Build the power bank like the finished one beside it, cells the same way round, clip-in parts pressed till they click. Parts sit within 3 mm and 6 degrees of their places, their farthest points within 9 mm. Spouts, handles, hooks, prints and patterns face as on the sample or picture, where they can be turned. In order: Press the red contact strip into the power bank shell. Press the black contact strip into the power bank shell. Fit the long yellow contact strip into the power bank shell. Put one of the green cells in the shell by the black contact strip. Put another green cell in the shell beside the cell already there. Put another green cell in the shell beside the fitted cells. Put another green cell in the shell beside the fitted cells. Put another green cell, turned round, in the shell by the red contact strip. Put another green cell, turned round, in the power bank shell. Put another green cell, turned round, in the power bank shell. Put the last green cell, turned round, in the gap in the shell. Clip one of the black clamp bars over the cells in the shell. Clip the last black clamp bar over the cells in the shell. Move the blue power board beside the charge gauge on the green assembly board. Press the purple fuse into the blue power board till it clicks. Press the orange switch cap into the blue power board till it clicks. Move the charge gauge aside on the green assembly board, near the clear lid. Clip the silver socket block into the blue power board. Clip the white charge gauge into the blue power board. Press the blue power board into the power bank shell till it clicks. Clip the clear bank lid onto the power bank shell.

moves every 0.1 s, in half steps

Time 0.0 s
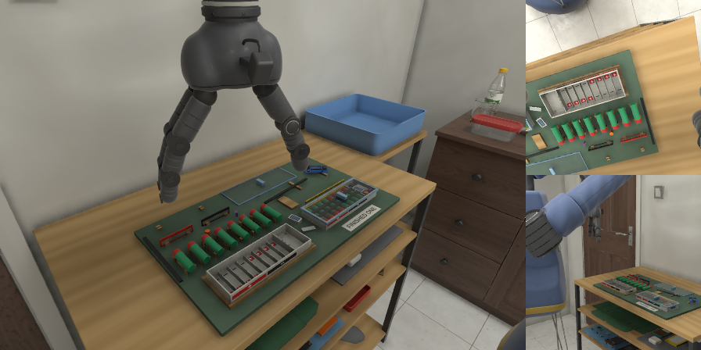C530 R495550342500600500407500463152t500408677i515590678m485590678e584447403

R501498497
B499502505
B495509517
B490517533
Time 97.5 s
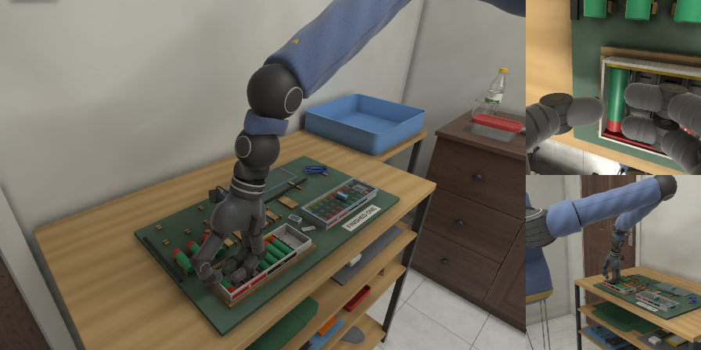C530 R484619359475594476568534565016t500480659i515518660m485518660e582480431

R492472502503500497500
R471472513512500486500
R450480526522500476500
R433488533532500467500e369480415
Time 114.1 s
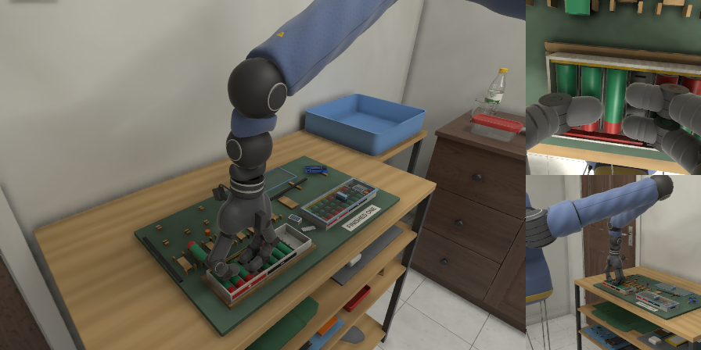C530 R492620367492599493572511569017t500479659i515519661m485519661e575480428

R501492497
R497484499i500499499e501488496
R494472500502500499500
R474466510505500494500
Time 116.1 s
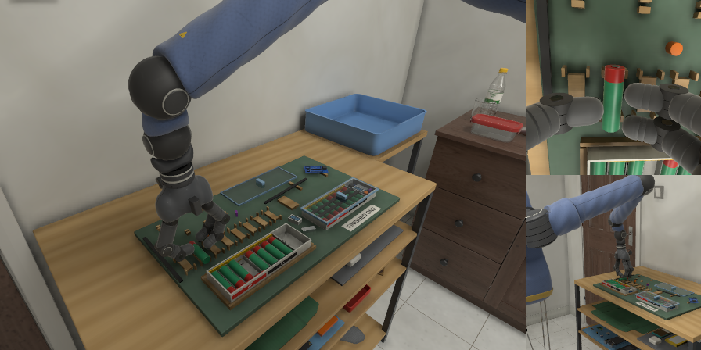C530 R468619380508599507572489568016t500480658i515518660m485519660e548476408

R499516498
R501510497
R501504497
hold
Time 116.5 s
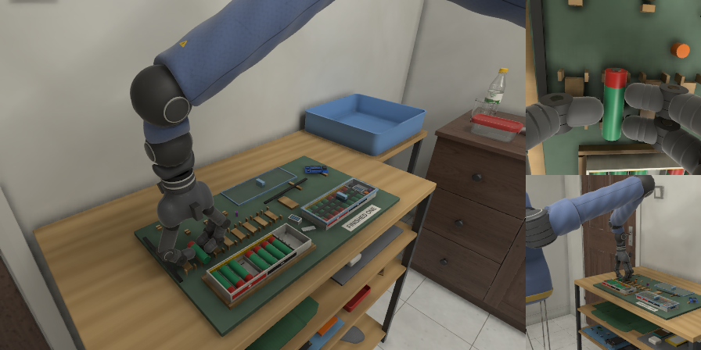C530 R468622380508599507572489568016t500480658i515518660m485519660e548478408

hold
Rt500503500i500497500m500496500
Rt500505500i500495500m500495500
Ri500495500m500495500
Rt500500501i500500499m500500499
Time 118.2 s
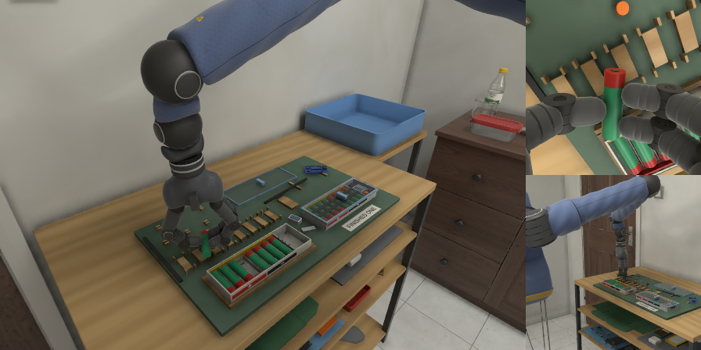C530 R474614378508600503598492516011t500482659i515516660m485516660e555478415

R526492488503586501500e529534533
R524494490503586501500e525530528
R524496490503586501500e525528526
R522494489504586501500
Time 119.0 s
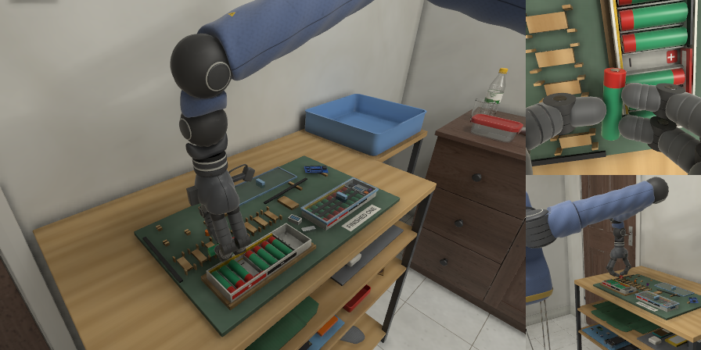C530 R484612375506600499546496412011t500482659i515516660m485516660e565484424

R522498491503586497500e521524521
R522496491503586497500e515496508
R524496490503586497500e518494509
R525496486503586497500e519508513
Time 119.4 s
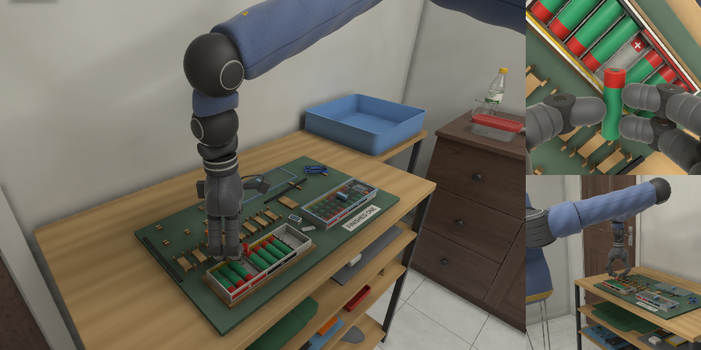C530 R488612373506600497486498401011t500482659i515516660m485516660e569485426

R529500487503584497500e526530523
R530502489501580496500e529534525
R530504489501572496500e527512519
R524508490501556496500e514490506
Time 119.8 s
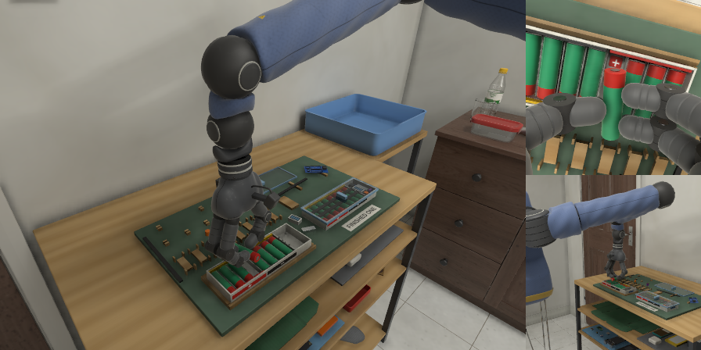C530 R495613371506600494436500423011t500482659i515516660m485516660e574489430

R516508491501536497500e506488500
R508506493500518500500e504498501
R503502497500506500500e506504505
hold
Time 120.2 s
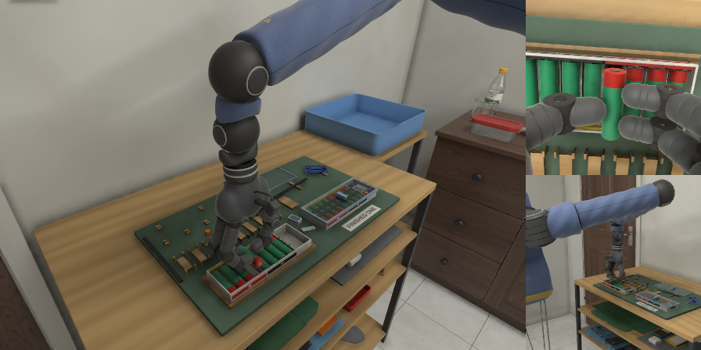C530 R496615370506600494427500431011t500482659i515516660m485516660e575487430

hold
R501506497
R501512497
R499512498
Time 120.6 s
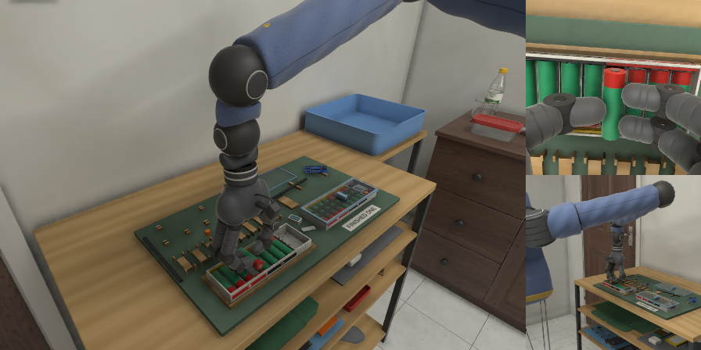C530 R496617371506600493428500431011t500482659i515516660m485516660e575488430

R497506499501500502500
R497504499
R501504497503500503500t500505497i500497500m500496499
R503506497508500506500
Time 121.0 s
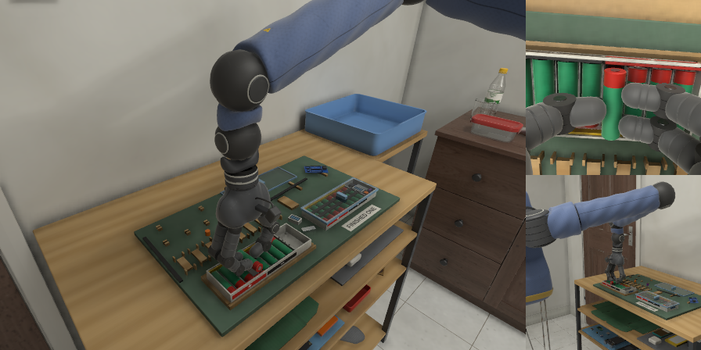C530 R496618371504600495428500431011t500482658i515516660m485516661e574490430

R503506495511500507500
R503504495509500508500
R501502496t500506497i500496498m500495498
R501500497503500503500
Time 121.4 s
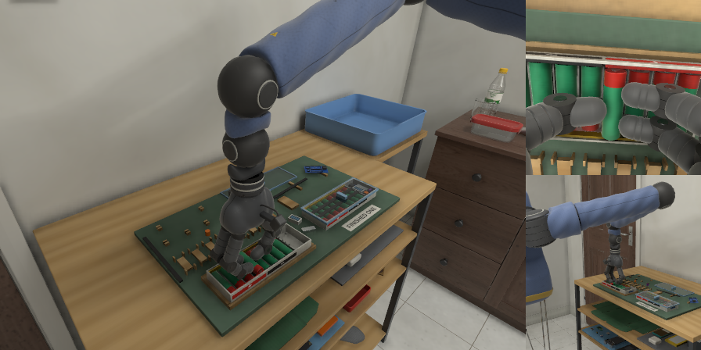C530 R496620370500600500427500431011t500483658i515516661m485516661e574490430

hold
hold
Rt500504497i500497498m500496498
Rt500501499i500499499m500499499
Rt500499500i500501500m500501500
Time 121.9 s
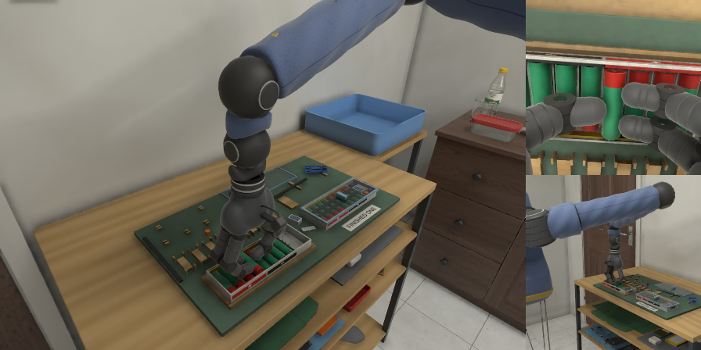C530 R496620371500600500428500431011t500482658i515516661m485516661e574490430

R499494498t500498500i500502500m500502500
R497490497t500499500
R489480499i500501500
R473474502m500500499
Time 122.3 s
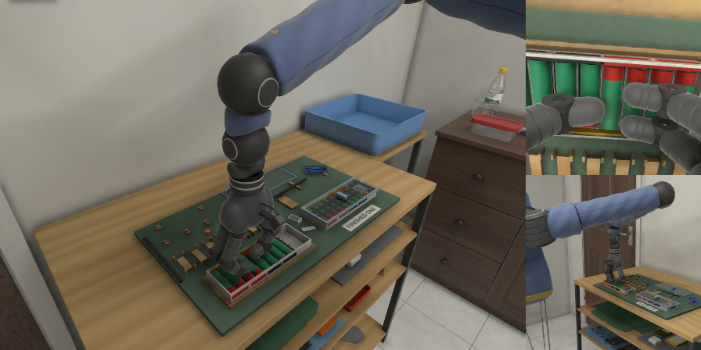C530 R495618371500600500428500431014t500481658i515518661m485517661e574489430

R434480510e464490478
R396492516499502498500e436500463
R370498520e418508452
R362500520500502500500e414514447
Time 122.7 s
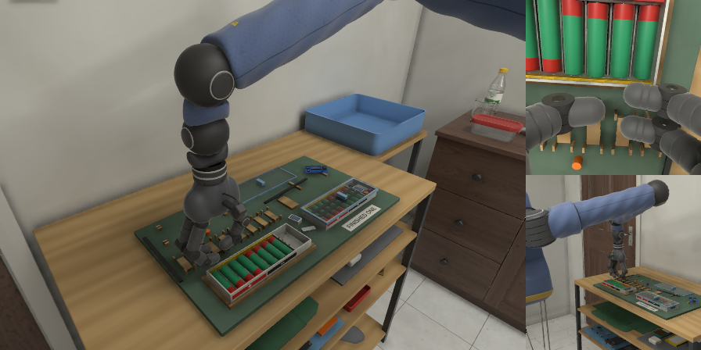C530 R476616374501600500427500432013t500481658i515518661m485517660e563488423

R366498521501502502500
R378500519
R408506514503502503500
R442512508
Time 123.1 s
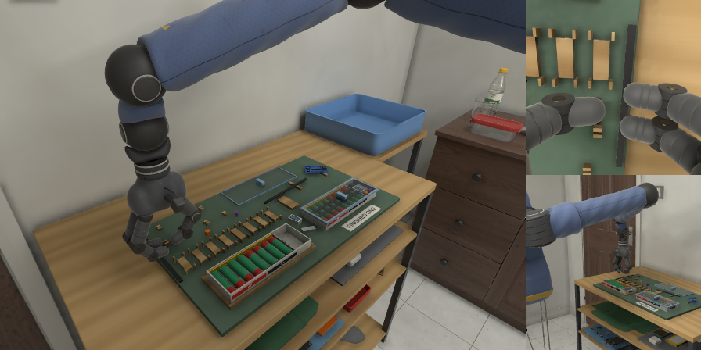C530 R452617378501600499426500433013t500481658i515518661m485517660e547491412

R473510502
R491502499
hold
hold
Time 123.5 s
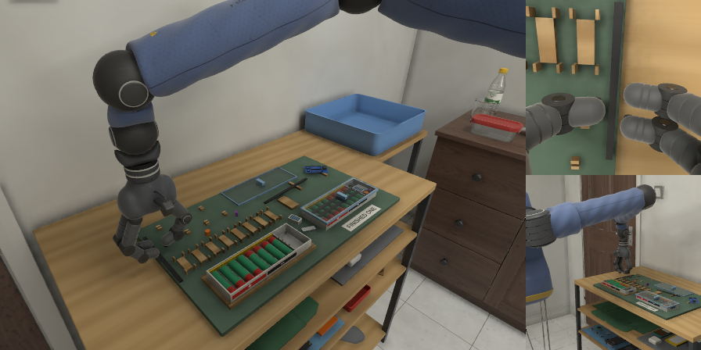C530 R448618379500600500426500433013t500481658i515518661m485517660e545493410

R497512499
R496526499500498500500
R498532501e491522497
R500524500e493518498
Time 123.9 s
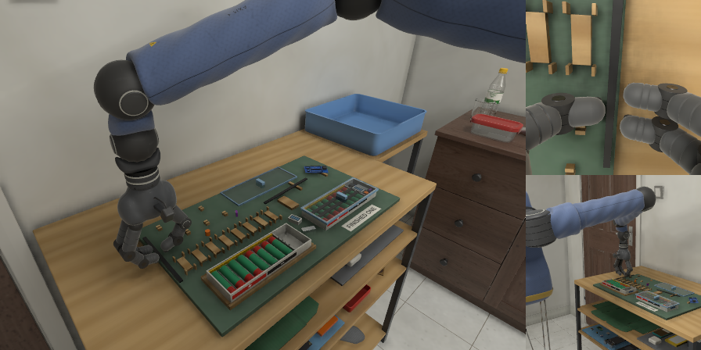C530 R447623379500600500426500432013t500481658i515518661m485517660e543495410

R501516497e496516499
R501510496e495510497
Re495508497
R499500496
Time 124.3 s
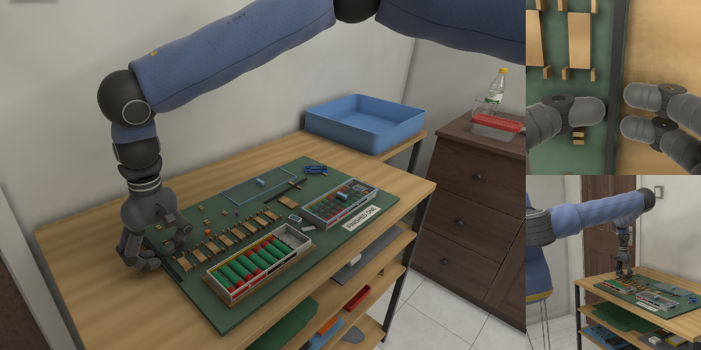C530 R447625379500600500426500432013t500481658i515518661m485517660e543497410

hold
hold
Rt500504500i500495499m500496500
Ri500494499m500495500
Rt500504501m500495500
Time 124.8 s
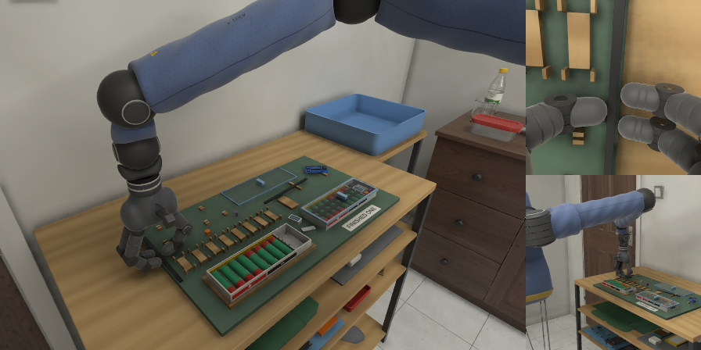C530 R447626379500600500426500432008t500484658i515514660m485514660e543497410

Rt500503501i500495500m500495500
Rt500503501i500501500m500500499
Rt500504500m500500499
Rt500504500i500501499m500501499
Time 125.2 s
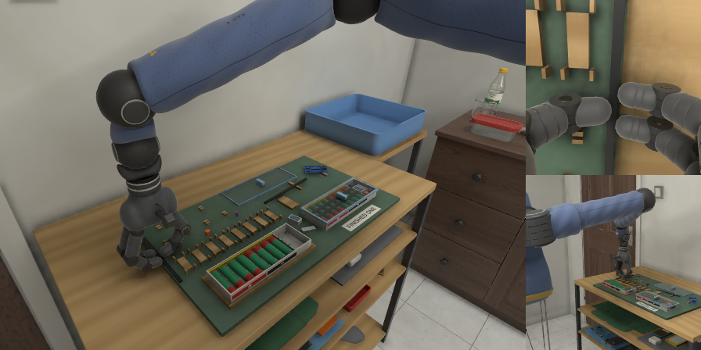C530 R447625379500600500426500432004t500487659i515513660m485514660e543497410

Rt500504500
Rt500500499i500499499m500499499
Rt500501498i500497499m500496498
hold
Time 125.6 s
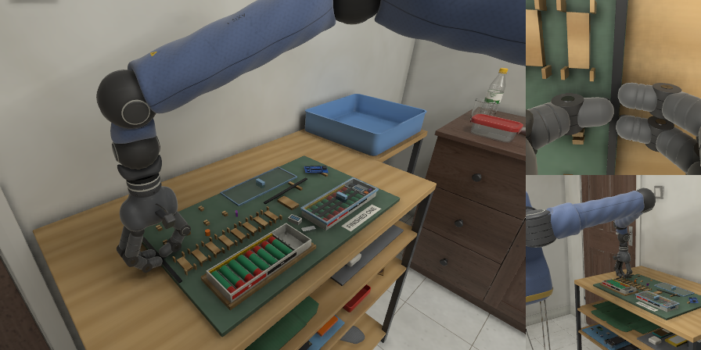C530 R447626379500600500426500432002t500488658i515513659m485513660e543497410

Rm500497499
Ri500499500
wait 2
R501494497
R501488497
R503474497500498500500t500502499
R510464497500492500500t500503499i500498499
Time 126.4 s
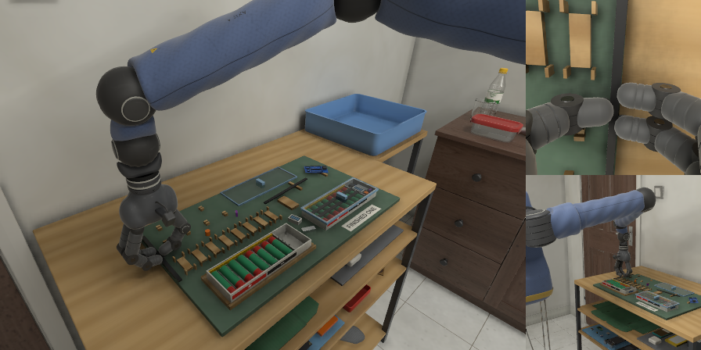C530 R448623379500600500427500432001t500488658i515512660m485512659e544496410

R532458494500474500500m500498499
R556460493500454500500t500504498i500497499m500497499e535454518
R571470493499440498500e542450520
R575482491499432498500t500505497i500496498m500496498e539454517
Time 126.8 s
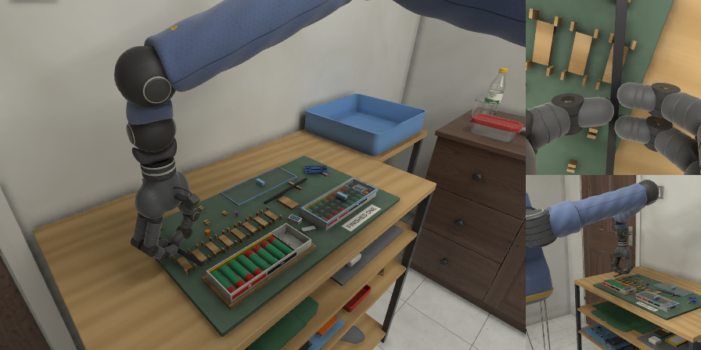C530 R457616378500600500449500414001t500489658i515512660m485512660e551486414

R572490490499426498500e534464515
R568492489501424497500i500495498e531466513
R566496490501422497500e528470510
R566498490501422497500e530468509
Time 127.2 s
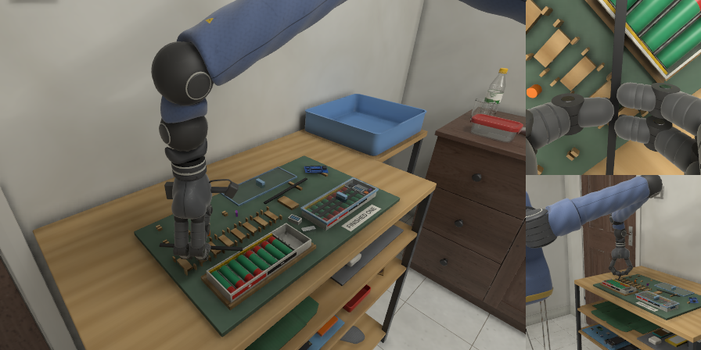C530 R470615377500600501494501400001t500489658i515512660m485512660e558477417

R568498491499424498500e532468509
R572496490499426498500e535468510
R575496491499434498500e538472513
R574498489501444497500
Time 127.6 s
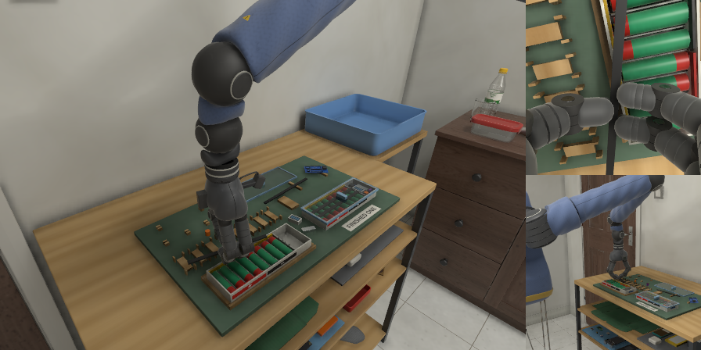C530 R485615375500600502547502412001t500489658i515512660m485512660e566470419

R560502492501460497500
R542504493499476498500
R522504495499490498500
hold
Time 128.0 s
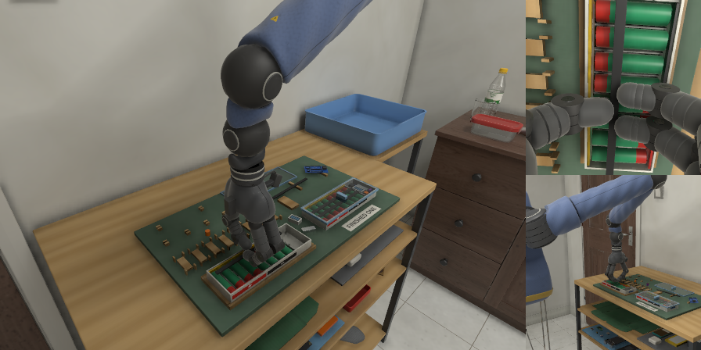C530 R497616374500600503568502427001t500489658i515512660m485512660e571468421

hold
hold
R501508497
R501516497
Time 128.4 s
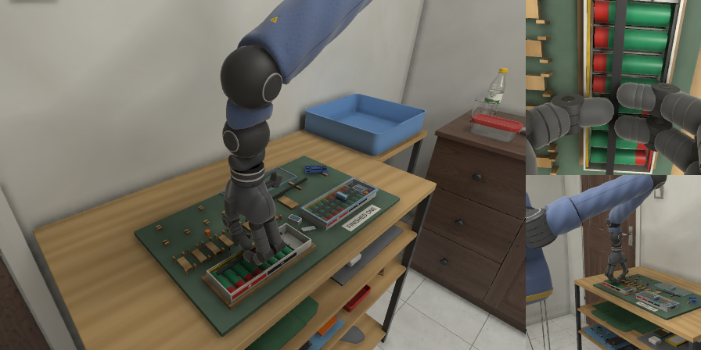C530 R497616374501600503568502427001t500489658i515512660m485512660e570468421

R499514496
R494504495
R496500495499500503500
R499500496497500503500
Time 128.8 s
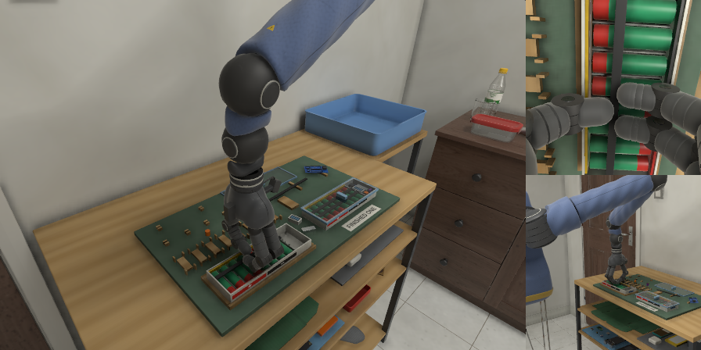C530 R496619374500600502568501427001t500489658i515512660m485512660e570470421

hold
hold
R499498498
hold
R501498497t500504498i500496498m500497499
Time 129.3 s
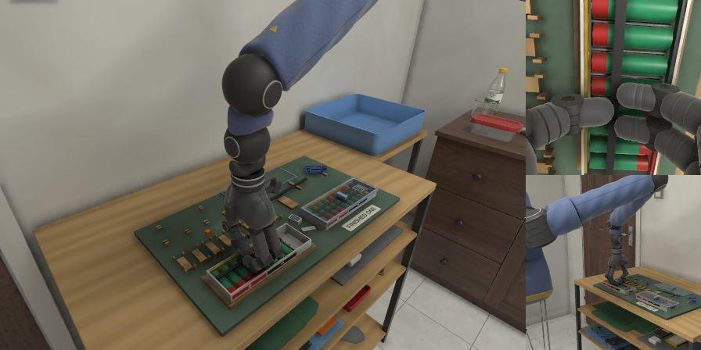C530 R496619374500600501568501427001t500489658i515512660m485512660e571471422

Rt500501499i500499499m500499499
R501496497t500499500i500501500m500501500
R499492498t500498500i500502500m500503500
R499488498501500502500t500496500i500504500m500504500
R495490504503500503500t500491500i500509500m500509500
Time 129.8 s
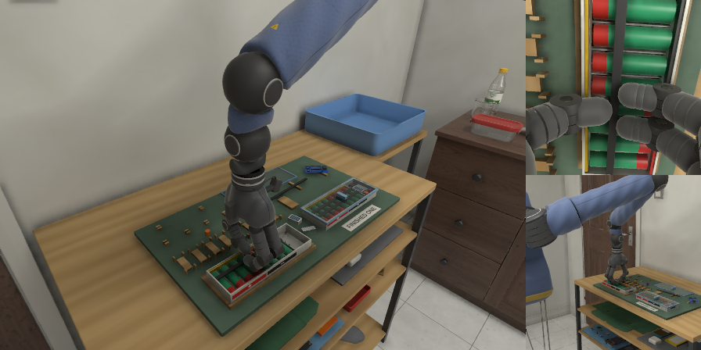C530 R496618374499600501568501427005t500486658i515514660m485514660e572470422

R492492509506500506500t500490500i500509500
R489496512508500506500e499494496
R491498511508500506500e499494496
R494500506
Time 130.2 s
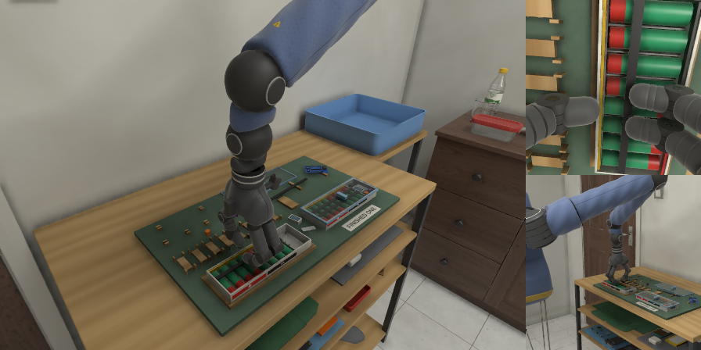C530 R494618377495600506568508427022t500477658i515522660m485522660e571469421

R498502501
R499504498m500501500
R501506497
R501506497
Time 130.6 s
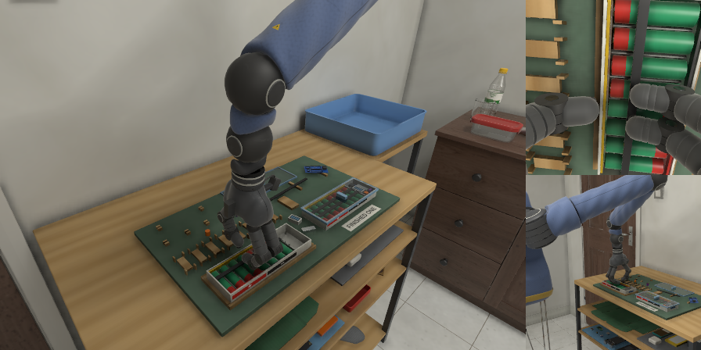C530 R494619377494600506568508427023t500476658i515522659m485522659e571469422

R501508497m500501501
R499512498
R499516498i500501502m500502502
R499520498
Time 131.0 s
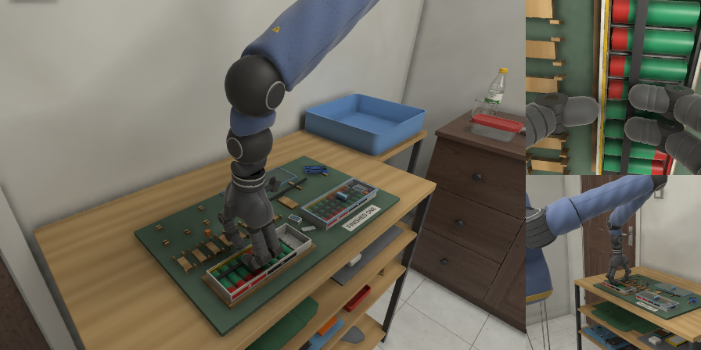C530 R494619377495600506568508427022t500476658i515521658m485521658e571470422

R500524500501500502500m500503504
R498526501i500503504m500504505
R498528501i500504506m500505506
Ri500504507m500506507
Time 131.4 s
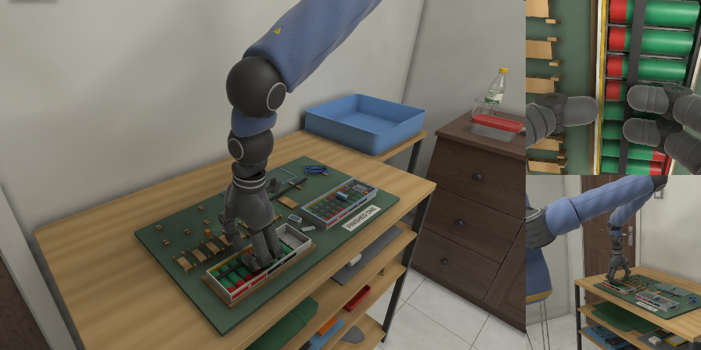C530 R494620377495600505568507427021t500476659i515520656m485519656e571471422

R496528501i500505508m500507508
Ri500506509m500508509
Ri500507509m500509510
Ri500502507m500503507
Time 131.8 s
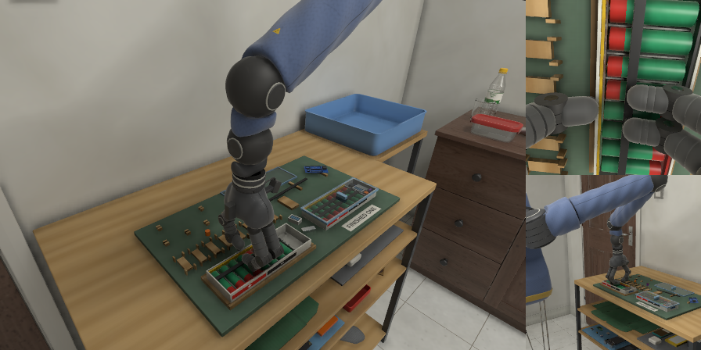C530 R494620377495600505568507427021t500476658i515520656m485519656e571471422

R498522501i500499504m500500504
R498514501m500499504
R497504503t500501500i500499504m500499504
R497496503i500499503e499492496
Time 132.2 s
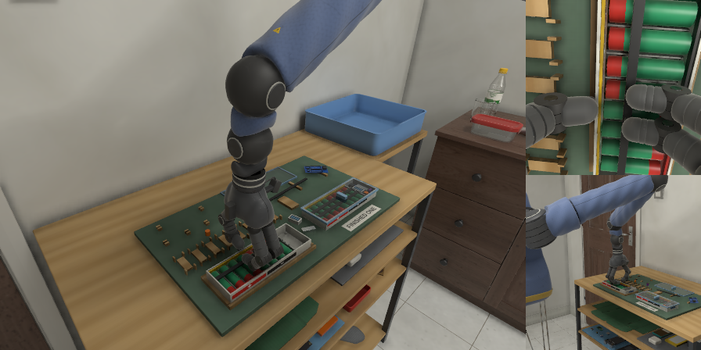C530 R494619377495600505568507427021t500476659i515520658m485519658e571471422

R496490501i500497502m500498502e499490496
R497486499t500503499i500499500m500499500
R501480497t500506498i500498499m500498499
R504476499t500508497i500497498m500497498
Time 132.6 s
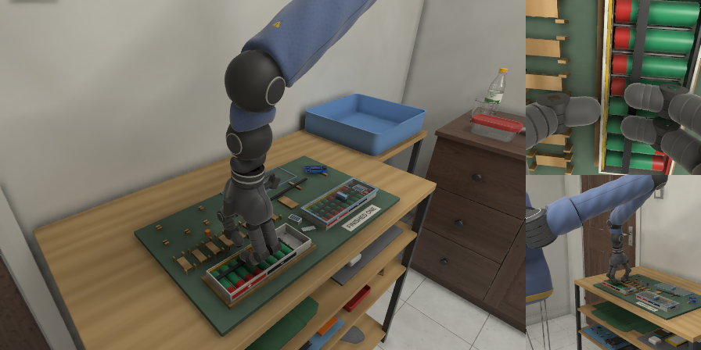C530 R494617377494600506568508427016t500479658i515518659m485518660e572468422

R506472505t500502501i500499501m500499501
R508472520t500499501i500500501m500499500
R520480557499500498500t500501500i500498500m500498500
R535492592499498496500t500500501i500500501m500501501e564496530
